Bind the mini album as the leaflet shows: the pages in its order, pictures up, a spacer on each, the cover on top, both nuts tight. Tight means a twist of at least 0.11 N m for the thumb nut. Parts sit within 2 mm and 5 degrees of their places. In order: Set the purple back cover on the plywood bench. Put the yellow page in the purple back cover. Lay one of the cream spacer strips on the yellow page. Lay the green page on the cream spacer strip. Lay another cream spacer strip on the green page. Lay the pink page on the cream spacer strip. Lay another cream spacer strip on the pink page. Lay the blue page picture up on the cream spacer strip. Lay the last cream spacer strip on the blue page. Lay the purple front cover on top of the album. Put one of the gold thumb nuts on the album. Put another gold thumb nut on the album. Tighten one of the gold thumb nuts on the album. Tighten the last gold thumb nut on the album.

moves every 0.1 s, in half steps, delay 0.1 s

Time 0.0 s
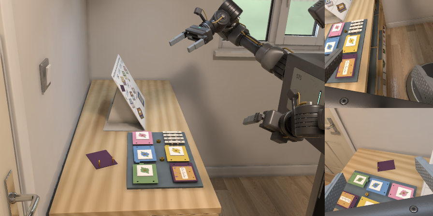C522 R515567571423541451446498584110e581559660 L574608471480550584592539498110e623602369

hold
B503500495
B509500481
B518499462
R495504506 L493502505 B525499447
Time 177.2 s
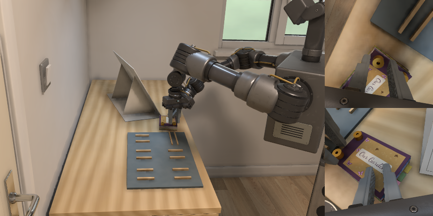C522 R514662618443560444430500572014e611599672 L517663597500600500408500460028e520573540

L498502501500546500500
L498502501500588500500
L498500501500610500500e512472506
L498500501500614500500
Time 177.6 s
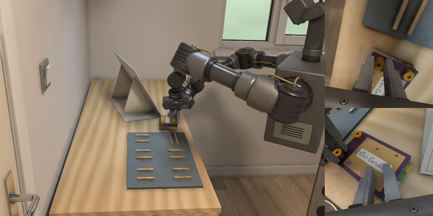C522 R514662618443560444430500572014e611599672 L517663597500600500401500511016e521570540

L498500501500616500497
L498500501500614500500
L498500501500614500500e509486506
L498500501500616500500e504494502
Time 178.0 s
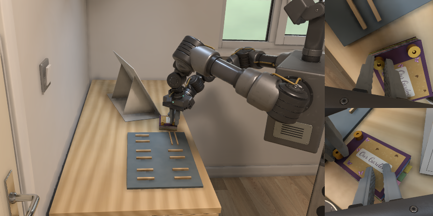C522 R514662618443560444430500572014e611599672 L517663597500600500433500575016e524566541

L498500501500614500500e500500500
L498500501500614500500e500500500
L498502501500612500500e501500502
L498502501500608500500e501500502
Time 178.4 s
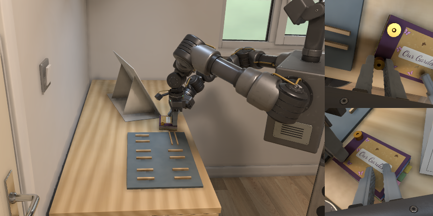C522 R514662618443560444430500572014e611599672 L517663597500600500511500599016e524566541

L498502501500568500500
L498500501500524500509
L498500501500498500500
L498502501500482500500
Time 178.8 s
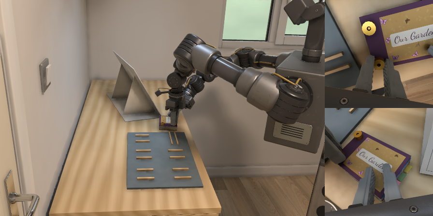C522 R514662618443560444430500572014e611599672 L517663597500600500549500587025e524565541

L498502501500448500500
L498502501500412500500
L498502501500392500500
L497502499500388500500
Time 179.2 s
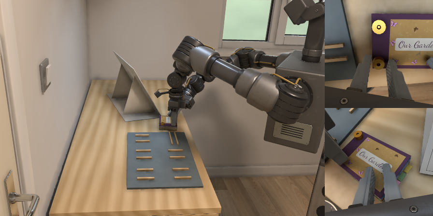C522 R514662618442560444430500572014e611599672 L517663597500600500505500600025e522569540

L497502499499390498500
L498502501499390498500
L498502501500392500500e498508501
L498502501500392500500e500500500
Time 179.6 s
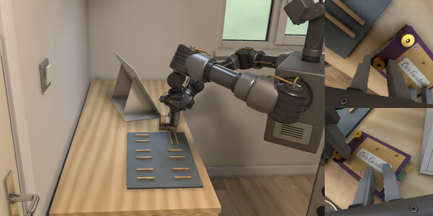C522 R514662618443560444430500572014e611599672 L517663597500600500432500573025e520574539

L498500501500390500500e501500502
L498502501500388500500e502500503
L498502501500388500500e501498502
L498502501500390500500e500500500
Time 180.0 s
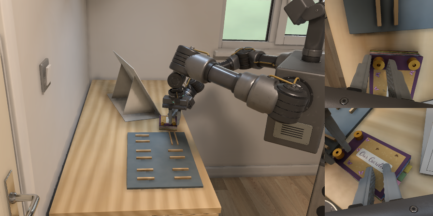C522 R514662618443560445430500572014e611599672 L517663597500600500400500503025e520574539

L500502500500390500500e500500500
L498502501500398500500e500502500
L498502501499434498500
L498502501499482498488
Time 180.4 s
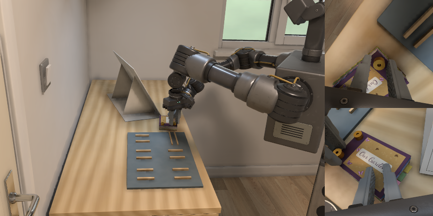C522 R514662618442560444430500572014e611599672 L517663597499600500425500434025e520575540

L498500501500542500500
L498500501500586500500
L498500501500608500500e509470503
L498500501500612500500
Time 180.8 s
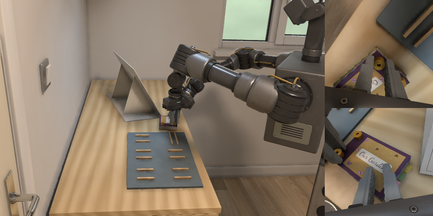C522 R514662618443560444430500572014e611599672 L517663597500600500406500465017e521571540

L498500501500612500500
L498500501500610500500e513472505
L498500501500612500500
L497500499500614500500e507486503
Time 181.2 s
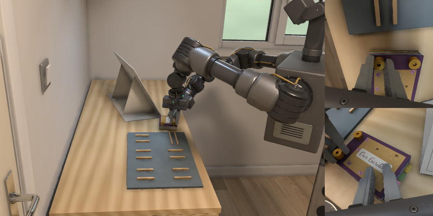C522 R514662618443560444430500572014e611599672 L517663597500600500410500544017e524566541

L497500499500614500500e501498502
L497500499500610500500e498504501
L498500501500610500500e500500500
L498500501500612500500e501500502
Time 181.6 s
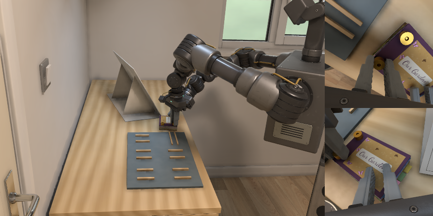C522 R514662618443560444430500572014e611599672 L517663597500600500471500596017e524566541

L498500501500612500500e501500502
L498500501500604500500e500500500
L498500501500568500500
L498500501500526500500
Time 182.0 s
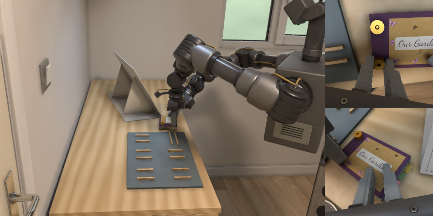C522 R514662618443560444430500572014e611599672 L517663597500600500545500589017e524565541

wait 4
L497498502
hold
hold
L498498501500494500510
L498498501500482500508
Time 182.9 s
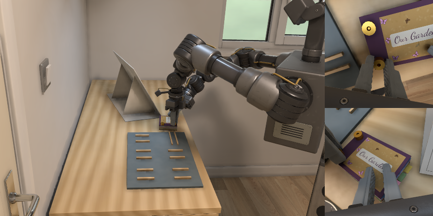C522 R514662618443560444430500572014e611599672 L517663597500600500549500587017e524565541

L498498501500448500500
L498500501500412500500
L498502501500394500500
L498502501500390500500
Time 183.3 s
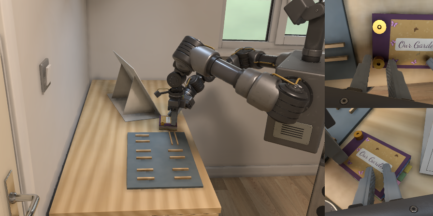C522 R514662618442560444430500572014e611599672 L517662597500600500505500600025e522569540

L498502501500392500500
L498502501500392500500
L500502500500390500500e497510499
L499502498499390498500e502496503
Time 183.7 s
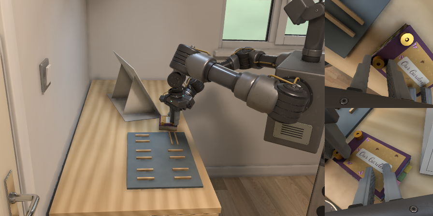C522 R514662618442560444430500572014e611599672 L517662597500600500432500573025e520574539

L498502501499390498500e503498505
L498502501500390500500e501500502
L498502501500390500500e500500500
L497500499500392500500e500498500
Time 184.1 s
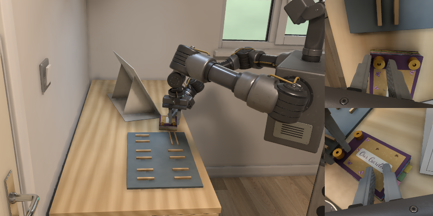C522 R514662618442560444430500572014e611599672 L517663597500600500400500502025e520574539

L498502501500392500500e501500502
L498502501500398500500
L498500501500432500500
L498502501499482498489
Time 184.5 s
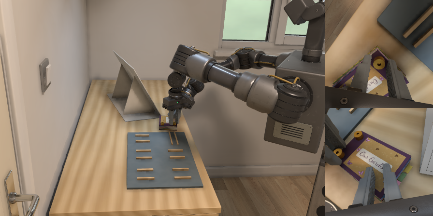C522 R514662618442560444430500572014e611599672 L517662597500600500425500434025e520575539

L498502501500542500500
L498502501500588500500e508472502
L500500500500608500500
L498500501500612500500
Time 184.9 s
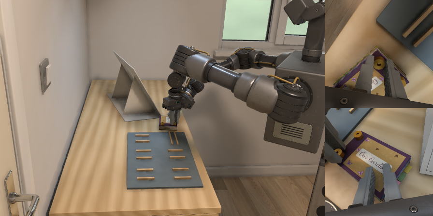C522 R514662618442560444430500572014e611599672 L517663597500600500406500465017e521571540

L498500501499614498500
L498500501500612500497
L498500501500612500497
L498500501500612500497
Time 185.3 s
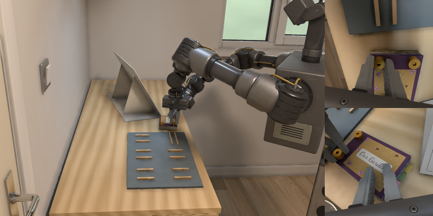C522 R514662618443560444430500572014e611599672 L517663597500600500411500545017e523567540

L498500501500610500500e505490504
L498500501500612500500e500498500
L498500501500612500500e500500500
L498500501500612500500e503496501
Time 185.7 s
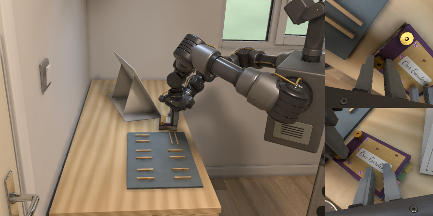C522 R514662618442560444430500572014e611599672 L517663597500600500471500596017e524565541

R503518501 L498500501500610500500e500500500
L498500501500604500500
L498500501500568500500
L498500501500526500508
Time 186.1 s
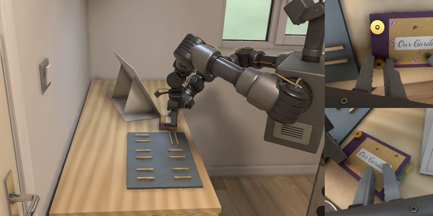C522 R514662618442560444430500572014e611599672 L517663597500600500545500589017e525564541

L498500501500498500500
L498500501500482500500
L498502501500448500500
L497502499500412500500
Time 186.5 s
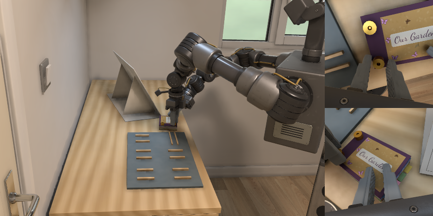C522 R514662618442560444430500572014e611599672 L517662597500600500533500594025e524565541

L498502501500394500500
L498502501500390500500
L498502501500390500500
L498502501500390500500
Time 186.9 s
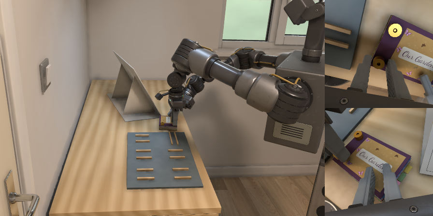C522 R514662618442560444430500572014e611599672 L517662597500600500466500594025e521571539

L498502501500390500500e496512498
L498502501499390498500
L498500501499392498500e501500502
R503516501 L498502501500390500500e501498502
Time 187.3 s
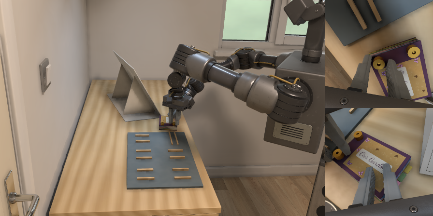C522 R514662618442560444430500572014e611599672 L517662597500600500409500541025e520574539

L498502501500390500500e501498502
L500502500500392500500e501498502
R503518501 L497500499500390500500
L498502501500398500500e496512498
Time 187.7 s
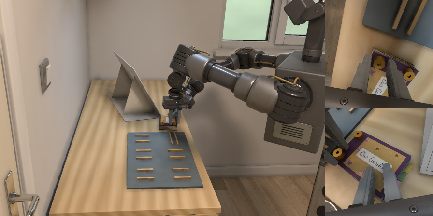C522 R514662618443560445430500572014e611599672 L517662597499600500407500464025e520574539

L498502501499434498500
hold
L498502501500496500500
hold
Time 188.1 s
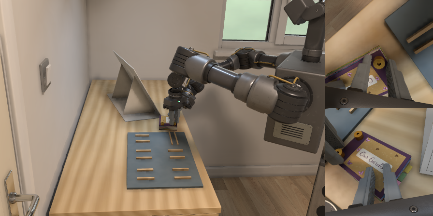C522 R514662618442560444430500572014e611599672 L517662597500600500428500431025e520575539

hold
L498500501500546500489
L500500500500592500500
L500500500500610500500
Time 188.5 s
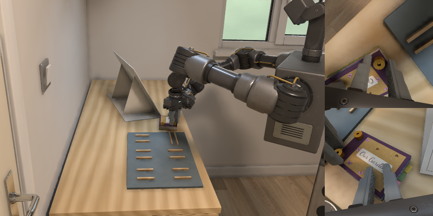C522 R514662618442560444430500572014e611599672 L517662597499600500415500448017e520574539

L500502500499610498500
L498500501499612498500e513468505
L498500501500612500500
L499500503500614500500
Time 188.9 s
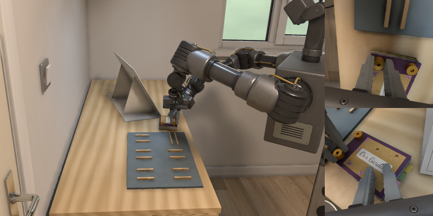C522 R514662618442560444430500572014e611599672 L517663597500600500406500535016e522568540

L501500502500612500500
L501500502500612500500e508488504
L500500500500612500500e501498502
L500500500500614500500e501498502
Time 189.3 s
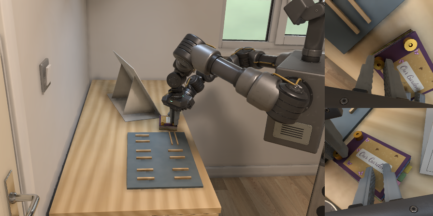C522 R514662618442560444430500572014e611599672 L517663597500600500452500588016e524565541

L500500500500612500500e502498503
L500500500500610500500e501498502
L500500500500604500500e498504501
L500500500500568500500
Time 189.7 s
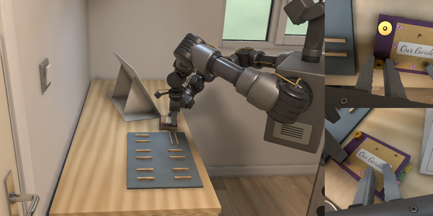C522 R514662618442560444430500572014e612599672 L517663597500600500531500595016e524565541

L500500500499524498509
R503516501 L500500500499498498500
L500500500500482500500
L497502499500446500500
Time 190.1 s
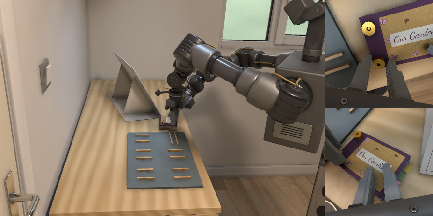C522 R514662618443560444430500572014e611599672 L517662597500600500547500588025e523565541

L496502501500410500500
L497502502500394500500
L498502501500392500500
L500502500500392500500
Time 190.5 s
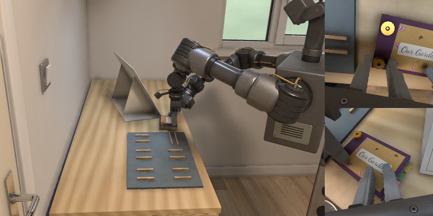C522 R514662618443560445430500572014e611599672 L517662597500600500486500599025e521571539

L498502501500390500500e494520499
L498502501499390498500e501510504
L498502501499388498500e501500502
L500502500500390500500e499500498
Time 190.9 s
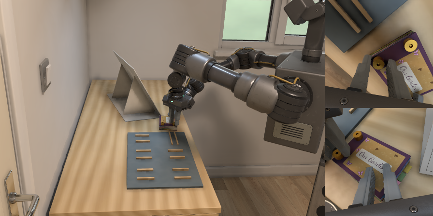C522 R514662618443560445430500572014e611598672 L517662597500600500419500558025e520573539

L498502501500392500500e500500500
L498502501500390500500e499502498
L498502501500388500500e500502500
L500502500499390498500e500502500
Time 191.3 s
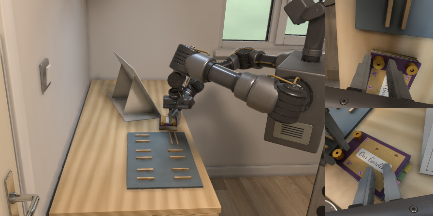C522 R514662618443560445430500572014e611599672 L517663597500600500402500482025e520574539

R503518501 L497500499499398498500e500502500
L497500499500434500500
L498502501500482500488
L499502503500542500500
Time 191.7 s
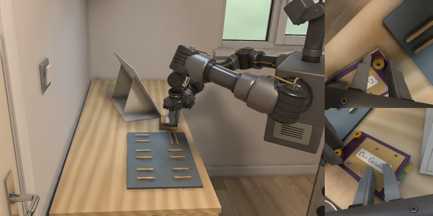C522 R514662618442560444430499572014e611599672 L517662597500600500428500431025e520574539

L498502501500586500500
L498502501500608500500e509472503
L498502501500612500500
L498502501500614500500
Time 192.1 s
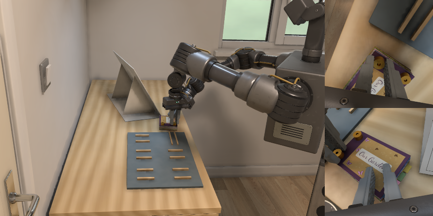C522 R514662618442560444430500572014e611599672 L517663597500600500401500485017e521570540

L498502501500612500500e515470507
L497502499498612501500e514478510
L497502499498612501500e508488504
L497500499500614500500e502494499
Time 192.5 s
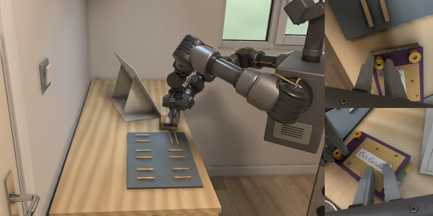C522 R514662618442560444430500572014e611599672 L517663597500600500421500561017e524565541

R502516499 L497500499500614500500e501498502
L497500499500612500500e501498502
L498500501500610500500e501500502
L498500501500612500500e501500502
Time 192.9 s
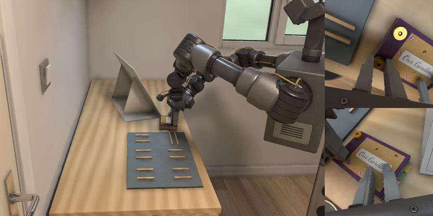C522 R514662618443560444430500572014e611599672 L517663597500600500491500600017e524565541

L498500501500604500500e501500502
L498500501500568500500
hold
hold
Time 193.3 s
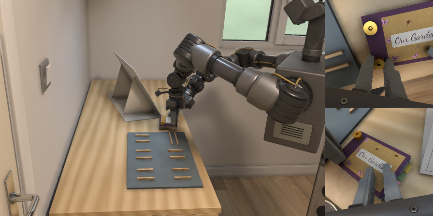C522 R514662618443560444430500572014e611599672 L517663597500600500549500587017e524565541

hold
L497500499500494500510
L497500499500482500508
L498500501500448500500
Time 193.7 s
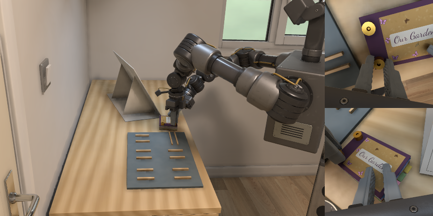C522 R514662618443560444430500572014e611599672 L517663597500600500547500589017e524565541

L498502501500412500500
L498504501500392500500
L498502501500388500500
L498502501500390500500
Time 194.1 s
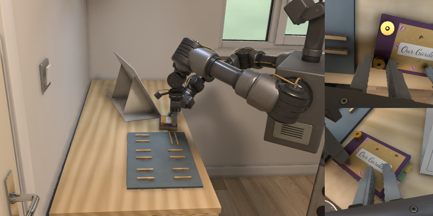C522 R514662618443560445430500572014e611599672 L517663597500600500485500599025e521571539

L500502500499392498500
L500502500499392498500e498510501
L498502501500390500500e501500502
L498502501500390500500e501498502
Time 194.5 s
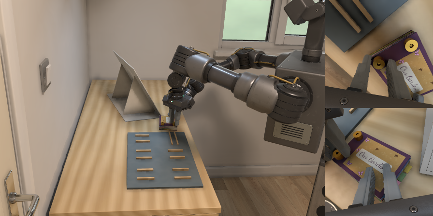C522 R514662618443560445430500572014e611599672 L517663597500600500419500559025e520574539

L500502500500388500500e500500500
L497502499500390500500e499500498
L498502501500392500500e500502500
L498502501499390498500
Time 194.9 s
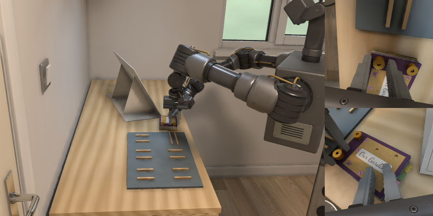C522 R514662618443560445430500572014e611599672 L517663597500600500402500483025e520574539

L498502501499398498500e500502500
L498502501500434500500
L498500501500482500489
L500500500500540500500
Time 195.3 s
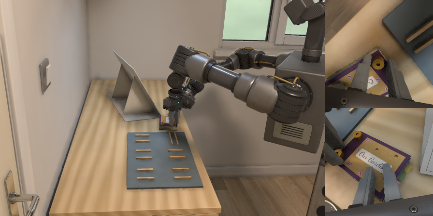C522 R514662618443560445430500572014e611599672 L517663597500600500427500431025e520574539

L498500501500586500500e508472502
L498500501500608500500
L498500501500612500500
L498500501500612500497
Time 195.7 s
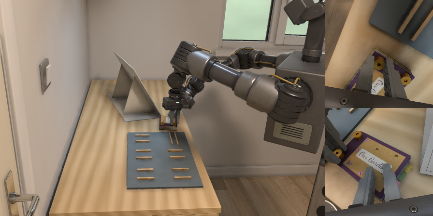C522 R514662618443560445430500572014e611599672 L517663597500600500401500485016e522569540

L498500501500612500500
L497500499500614500500
L497500499500612500500e505492504
L497500499498612501500
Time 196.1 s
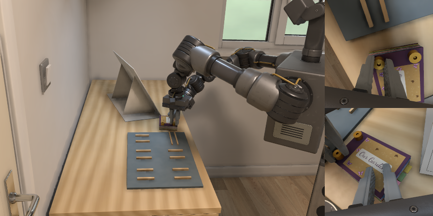C522 R514662618443560445430500572014e611599672 L517663597500600500422500562016e523566541

L498500501500610500500e504494502
L498500501500612500500e500500500
L498500501500614500500e499500498
L498500501500612500500e500500500
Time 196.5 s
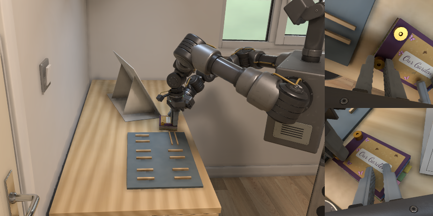C522 R514662618443560445430500572014e611599672 L517663597500600500491500600016e524565541

L498500501500604500500e499500498
L498500501500568500500
L498500501500526500509
L498500501500498500500
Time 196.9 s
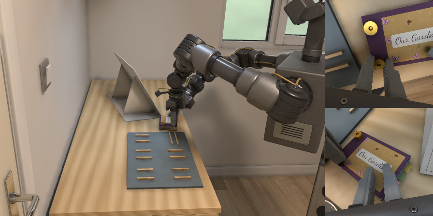C522 R514662618443560445430500572014e611599672 L517663597500600500549500587016e524565541

L498500501500482500500
L498500501500448500500
L500502500500412500500
L498502501500394500500
